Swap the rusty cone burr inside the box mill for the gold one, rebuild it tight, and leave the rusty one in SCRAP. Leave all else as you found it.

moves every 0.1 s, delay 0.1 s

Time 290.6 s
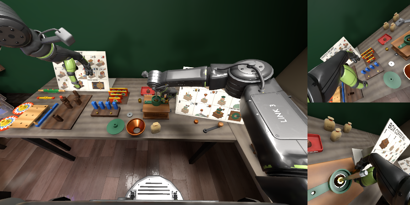C547 R518613360500600500571500571020t514528625i524563626m506563625r490540560l478539555e566544310 L429560337500600500498500400075t515498625i524408625m507408626r490460566l479461560e374535263 E500547

R501499498500446500500t500496500m500506500
R501499499500443500500t500498500i499503500r500500502l500500503
R501500498499444500500t501500500r500500502l500500502
R501500498499448500500t501507500i499494500m500495500r500500504l500500503e530499486
R501499499500455501500i500494500e520495489
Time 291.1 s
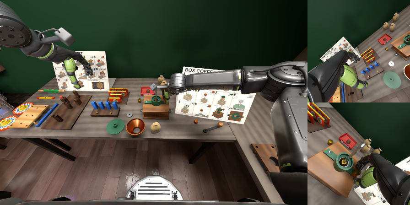C547 R518613360501600499478501598030t515524625i524569626m506569625r490540563l478539558e588542304 L429560337500600500498500400075t515498625i524408625m507408626r490460566l479461560e374535263 E500547

R501498500500463502500t500506500i500494500m500495500e511495493
R500498500501478501500t500505500i500498500m500495500
R501498500501492501500t500505499i500496499m500498499r500501500
Rt501512496i499494498m500496498r500501498l501500497
Ri499494498r500500497
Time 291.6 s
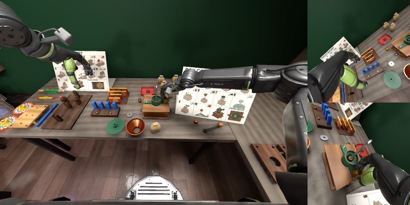C547 R518613360500600500437500578018t516531625i524563626m506563625r490540565l479539559e594540300 L429560337500600500498500400075t515498625i524408625m507408626r490460566l479461560e374535263 E500547

Rt500513496i499492498m500494498r500500497
Rr500500497l501500498
Rr500500497l501500498
R501499500l500500498
Rr500500497l500500498
Rt500514496l500500498
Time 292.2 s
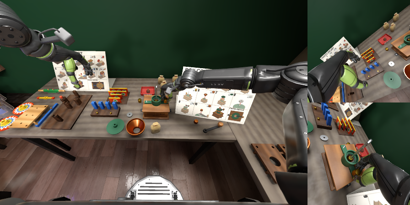C547 R518613360500600500438500578016t516531624i524562626m506562625r490540560l479539555e594540300 L429560337500600500498500400075t515498625i524408625m507408626r490460566l479461560e374535263 E500547

Rt501516496i498492498m500494498r500501497l500501498
Rt501517494m500493497l500501498
R501499499500502500500t501518494i498491497
R501499499500506500500r499501499l500501499
R501500499500514500500t501515495i499492497m500494497l500501499e497501502
R501499499500527500500t501512496i499494498m500496498r500501499e496509504
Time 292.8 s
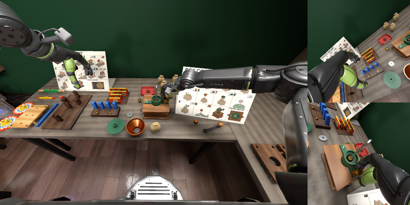C547 R518613360500600500441500581016t515531624i524562626m506562625r490541557l478541552e593540300 L429560338500600500498500400075t515498625i524408625m507408626r490460566l479461560e374535263 E500547

R501499499500538500500r500502499
R501499500500547500500t501513496i498493498m500495498
R501499500500555500500t501515496i498492498m500494498
R502499500501558500500t502517495m500493498
R502498500501558499500t502518494i498491497
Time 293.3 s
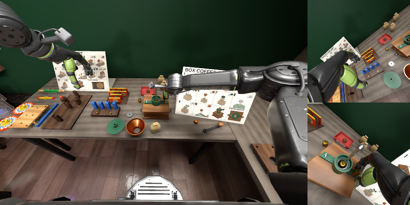C547 R518613360500600500511500599016t515531624i524562626m506562625r490543556l478541551e584542306 L429560338500600500498500400075t515498625i524408625m507408626r490460566l479461560e374535263 E500547

R502498500500552499500t502519494i498492497
R502499500500543500500t502515496i499494498m500495498
R502498499500523500500t501506498i500498499m500498499
R502498499500501500500t501499500i500501500m500501500
R502499500499477500500t501497500i500503500m500503500
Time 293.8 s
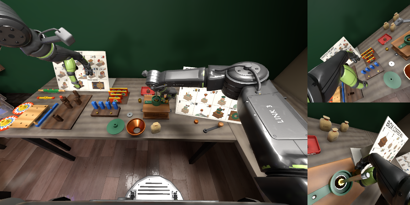C547 R518613360500600501580499560017t515530624i524561625m506561625r490543556l478541551e565546311 L429561337500600500498500400075t515498625i524408625m507408626r490460566l479461560e375535263 E500547

R502499499499459500500t500496500i500505500m500505500
R501499498499448500500t499495500i500507500m500507500r500500503l501498502
R501499498499443500500m500505500r500499504l501498505
R501500498499443501500t500499500r500496505l501498505
R500500498500445501500t500505500i499498500m500498500r500498508l500499507e536499484
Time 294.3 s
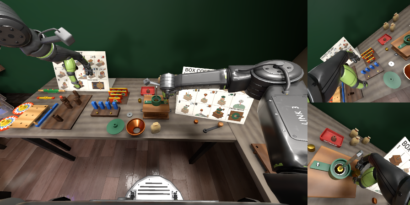C547 R518613360501600500519500598030t515523625i524568625m506569625r490543558l479540553e582543306 L429560337500600500498500400075t515498625i524408625m507408626r490460566l479461560e374535263 E500547

R500499498500451501500t500507500i500495500m500495500r500499506
R500499499500459501500t500506500i500495500l500500503e513494492
R500499500500472501500t500505500i500495500m500495500
R501498500500491501500t500501500i500499500m500499500
R501499498500510501500t501507498i499497499m500498499r500500499l500500499e499502501
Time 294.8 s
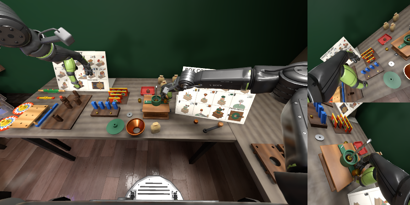C547 R518613360501600500442501581020t515529625i524565626m506564625r490540566l479539560e593541301 L429560337500600500498500400075t515498625i524408625m507408626r490460566l479461560e374535263 E500547

R501499499500527501500t501513496i499494498m500496498r500500497l501500497e496510504
R500499499501537501500t501516494i498492497m500494497
R500498500501547500500t502513496i499493498r500500497l501501497
R500498500500555500500t503514496i499492498r500500497l501500497
R500498501501559500500
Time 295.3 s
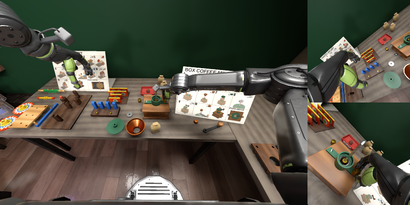C547 R518613360500600500490500599016t514532624i524564625m506562624r490540563l479539557e588543304 L429560337500600500498500400075t515498625i524408625m507408626r490460566l479461560e374535263 E500547

R501498501501558499500r500500497l500500498
R501497500501552499500t504516495i499494498l500500498
R501498500500543500500t504513496i499496498m500497499e460503508
R502498500500523500500t501505499i499498500m500499500r500500501l501500500
R502497500500501499500t500499500i500501500m500501500l500500501
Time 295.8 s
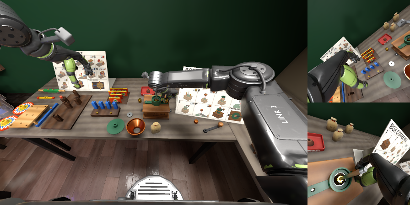C547 R518613360500600500577500564016t513531624i524563625m506561624r490540559l479539553e566545311 L429560338500600500498500400075t515498625i524408625m507408626r490460566l479461560e374535263 E500547

R502498501500478499500t500497500i500503500m500503500
R502498500500459500500t500496500i500505500m500505500l500500501
R501498499500448500500i500504500m500504500
R501499498499443500500m500502500
R501500498499443500500t500499500
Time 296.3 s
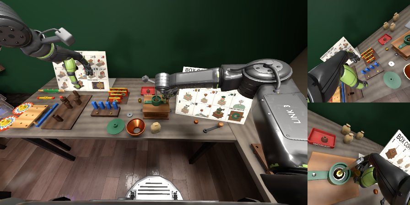C547 R518613361501600500540499592026t513526624i524567625m506566624r490540560l479539555e577542308 L429560337500600500498500400075t515498625i524408625m507408626r490460566l479461560e374535263 E500547

R500500498499445501500t502504500i500499500m500500501r500500506l500500505e536499484
R500499498500451501500t502506500i500496500m500497501e525496487
R501498499500459501500e514496492
R501498500500472501500t501505500i500496500m500495500e506496496
R501498500501491501500t500502500i499500500m500499500
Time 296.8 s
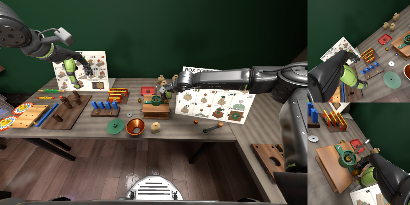C547 R518613360501600499449501586020t515530625i524565625m506565625r490540566l479539560e593541301 L429560337500600500498500400075t515498625i524408625m507408626r490460566l479461560e374535263 E500547

R500499499500510501500t501508497i499497499m500497498r500500498l500500499e499502501
R500499499500527500500t501514495i499495498m500495497r500500497l501500497e497512504
R500499499501537500500t501513496m500495498
R500498500501547500500t502513496i499494498r500500497l501501497
R500498500501555500500t502515496m499494498r500500497l501500497
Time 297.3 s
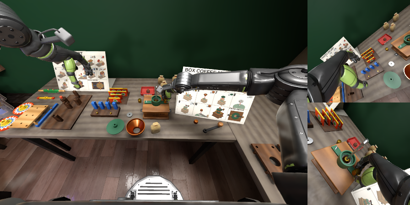C547 R518613360501600500471500596017t514531624i524564625m507563624r490540564l479539557e591543302 L429560337500600500498500400075t515498625i524408625m507408626r490460566l479461560e374535263 E500547

R500498501501559500500t503516495i499493498
R501498501501559500500r500500497l500500498
R501497501501552500500t503517495l500500498
R502497501500543499500t503514496i499495499m500496498e459503508
R502498500500523499500t501505499i500498500m500498500r500500501l501500500
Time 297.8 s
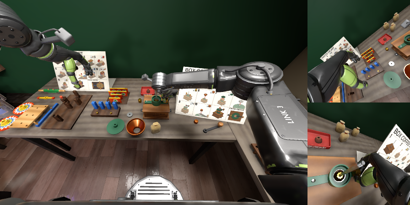C547 R518613360499600500567500575017t514531624i523563624m506562624r491540560l479540554e570545310 L429561338500600500498500400075t515498625i524408625m507408626r490460566l479461560e374535263 E500547

R502497500501501499500t500499500i500501500m500501500l500500501
R502498500500478500500t501497500i500503500m500503500
R502498500500459500500t501497500i500504500m500504500l500500501
R502499499500448500500i500503500
R501499498499443500500i500500499m500502500
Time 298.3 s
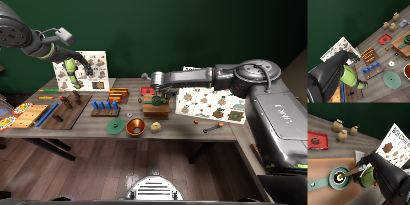C547 R518613360500600500557500582023t514527624i523566625m506565625r491540560l479539554e572543309 L429561337500600500498500400075t515498625i524408625m507408626r490460566l479461560e374535263 E500547

R501499498499443500500i500499500
R501499498500445500500t501504500i500501501m501498500r499500505l500500504e535496484
R500500499500451501500t501506500i500499501m501496500l500500505
R500499499500459501500i500497501e513494492
R501499499500470501500t501500500i500495500m500496500
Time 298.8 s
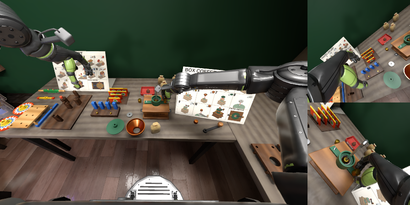C547 R518613360501600500461501592022t515529624i523567625m507565625r490540564l479539558e591541302 L429560337500600500498500400075t515498625i524408625m507408626r490460566l479461560e374535263 E500547

R501498500501485501500t500499500i500495500m500501500r500500501
Rt499508498i500498499m499498499r500501500
Rt500515496i499496498m499496498r500500497l500500497
Rt501521493i499494497m499492497l501500497
Rt501518494r500500497
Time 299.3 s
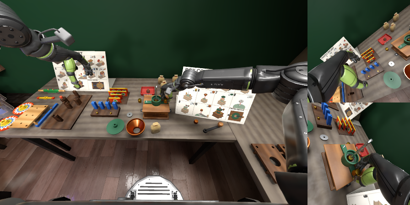C547 R518613360501600501438500578018t515530624i524564625m506563625r490540565l479539559e594540300 L429560337500600500498500400075t515498625i524408625m507408626r490460566l479461560e374535263 E500547

R500498500t501514496i499494498m500495498r500500497l501501498
R500498500500504500500t502515495i499493498m500494497l500500498
R500498500500509500500t502518494i499492498m500493497r500500497l500500498
R500498499500521500500t502520493i499491497m500492497r500501497l500500498e495506504
R500498500500533500500l500501498e494515506
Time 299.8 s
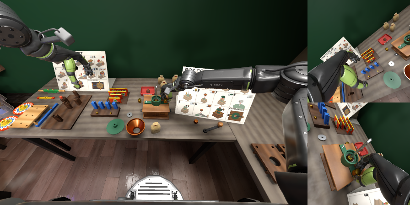C547 R518613360501600500443500582017t515531624i524563625m506562624r490540561l479540555e593540301 L429560338500600500498500400075t515498625i524408625m507408626r490460566l479461560e374535263 E500547

R500498500501543501500r500501497l500501498
R500498500501552500500t503520493l500501498
R500498501501558500500
R501498501501559500500i498492498r500501499l500501499
R501497501501556499500
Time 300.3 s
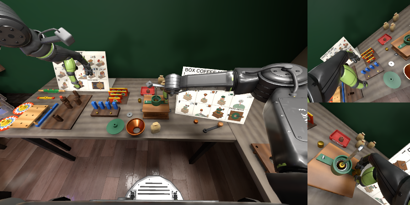C547 R518613360500600499522501598016t515531624i524563625m506562624r490541557l478541552e582544307 L429560338500600500498500400075t515498625i524408625m507408626r490460566l479461560e374535263 E500547

R502497501501549499500e455503510
R502497500501534499500t502512497i500496499m500496499
R502497500501512499500t500501500i501500500m500499500
R502498500500489500500t500498500i500502500m500502500r500499500
R503498500500468500500t501497500i500504500m500504500
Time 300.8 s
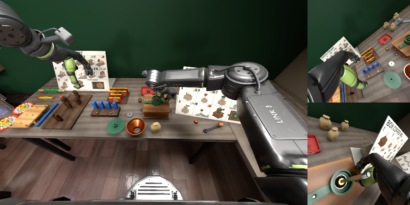C547 R518613360500600500580500560018t514530625i524563625m506562625r490542556l478542551e565546311 L429560338500600500498500400075t515498625i524408625m507408626r490460566l479461560e375535263 E500547

R502499500500454500500t501497500i500505500
R501499499500446500500i500502500m500503500
R501499498500443500500
R501499498500444500500
R501499498500447500500t500507500i500496501m500496501r500499510l501497508e530494485
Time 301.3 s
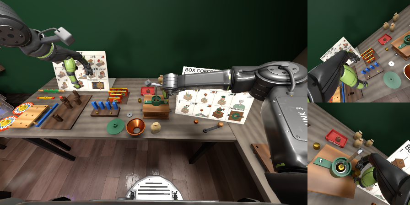C547 R518613361501600500508500600026t515526625i524567625m506567625r490541556l478542551e584543305 L429560337500600500498500400075t515498625i524408625m507408626r490460566l479461560e374535263 E500547

R501499499500455501500
R501498499500464501500i500495500m500496500e510496494
R501499499t500505499i500498499m500499499
R501499500500501501500t500512496i499495498m500496497r500501498l500501499
R501500499500519501500t501519493i498492497m500493497r500500497l501500497e497507503
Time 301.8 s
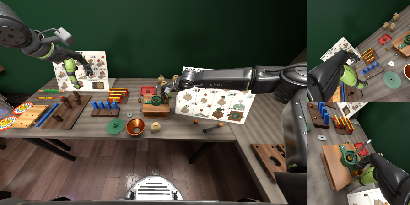C547 R518613360501600500440500580019t516529625i524563626m506563625r490540566l479539559e593541300 L429560338500600500498500400075t515498625i524408625m507408626r490460566l479461560e374535263 E500547

R501499499500533500500t501521493i498491497m500492497l501500497e493512506
R501498500500543500500i498490497m500491497r500500497l501500497
R501499501501551500500r500500497
R501498501501557500500t502520493r500500497l500500498
R502498501501559500500i499491497r500500497l500500498
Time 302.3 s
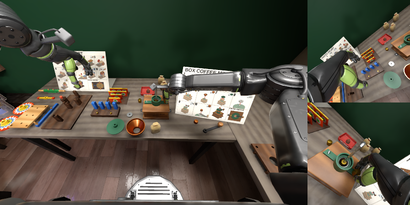C547 R518613360500600500500500600017t515531625i523562625m507563625r490540562l479539555e586544305 L429561338500600500498500400075t515498625i524408625m507408626r490460566l479461560e374535263 E500547

R502498500500556499500
R502498500500549499500t503522493r500501497l500501498e454503510
R502498500500533500500t502512497i499496499m499496499r500500499l500500499
R503498500500511500500t501501500i499500500m500499500r500500501l500500501
R503498499500489500500t501498500i500502500m500502500e505493499
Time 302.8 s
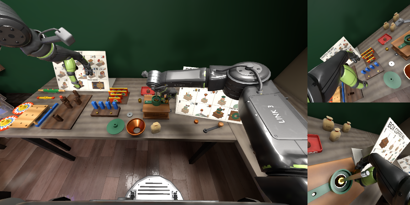C547 R518613360500600500579500561017t514530625i524561625m506563625r491540558l479540553e565546311 L429560337500600500498500400075t515498625i524408625m507408626r490460566l479461560e375535263 E500547

R502498499500468500500t501497500i500504500m501504500
R502499499499453500500t500496499i500507500m500506500r500500502l500500502
R502500499499444500500t500497499r500500503l500499503
R501500498499442500500r500500504l500499504
R500499498499443500500t501500500r499501503
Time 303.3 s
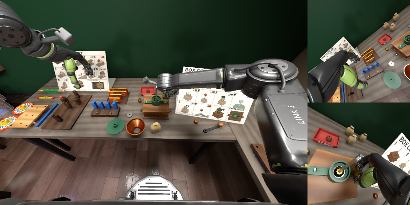C547 R518613361500600500530500596028t515525624i523568625m507568625r491540561l479539555e579542307 L429560337500600500498500400075t515498625i524408625m507408626r490460566l479461560e374535263 E500547

R500499498500447500500t500505500i500496500m500495500r499500504l500500503e531497485
R500499498500455501500
R500499499500463502500t500505500m500495500e511495493
Rt500504500i500496500m500495500
R501498500501500501500t500504500i500496500m499500500
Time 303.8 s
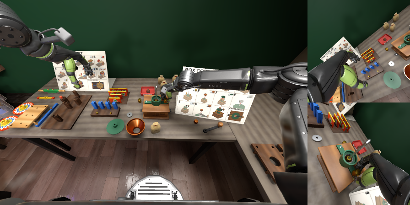C547 R518613360501600500444501583021t515529624i523565625m506564625r490540566l478539560e593540301 L429560337500600500498500400075t515498625i524408625m507408626r490460566l479461560e374535263 E500547

R501498499500519500500t500499500i500496500m500501500e498509503
R501499499500533500500t500506498i500499499m500496498r500500499l501500499
R501499499501543501500t501513496i499496498m500492497r500500497l501500497
R501499500501551500500t502519494i498492497m499490496
R501498500500557500500i498490497r500500497l501500497
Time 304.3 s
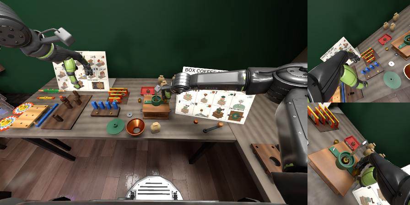C547 R518613360500600500490500599017t514531624i524563625m506561624r490540564l479539558e586542304 L429560337500600500498500400075t515498625i524408625m507408626r490460566l479461560e374535263 E500547

R500498500501559500500t504519494m500494498r500500497l501501497
R500498500501556500500
R501498500500548500500r500500497l500500498
R501498500500533500500t503511497i499496499m500497499r500500499
R501498500500512500500t501501500i500499500m500499500r500500501l500500501e485497502
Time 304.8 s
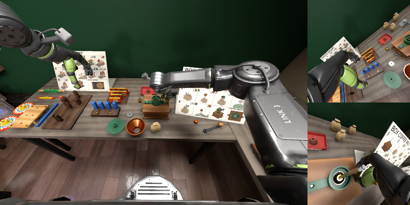C547 R518613360500600500573500569015t513530624i523562625m506560624r490540561l479540554e568545310 L429561338500600500498500400075t515498625i524408625m507408626r490460566l479461560e374535263 E500547

R501498500500489500500t501498500i500502500m499502500
R501498500500467500500t501496500i500504500m499504500
R501499500499452500500i500505500
R501499499499445500500i500502500
R501499498499443500500t500499500
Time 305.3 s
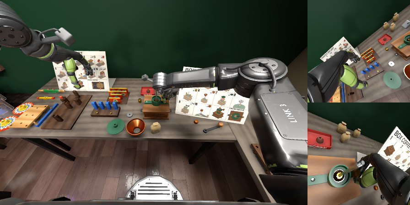C547 R518613361501600500549500587024t513526624i523566625m505563625r490540562l479540555e574542308 L429560337500600500498500400075t515498625i524408625m507408626r490460566l479461560e374535263 E500547

R501500498499444500500
R500499498500448501500t502505501i500497501m501497501r500500504l500499504e530499486
R500499499500455501500
R500498499500463501500t501506500i500496500m501497500e511495493
R500499499500477502500t501504499i500498499
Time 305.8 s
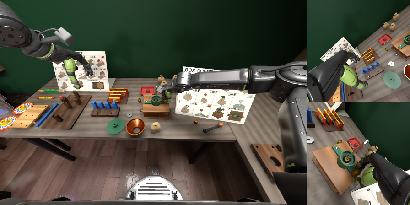C547 R518613360502600500455501589021t515528625i523565626m506563626r490540565l479539558e592541301 L429560337500600500498500400075t515498625i524408625m507408626r490460566l479461560e374535263 E500547

Rt501511496i500495498m500495497r500501499l501501499
Rt502518494i499492497m500492496r500500497l501501497
Rt501520493i499491497m499491496
Ri498490498r500500497l501500497
Ri498491497r500500497
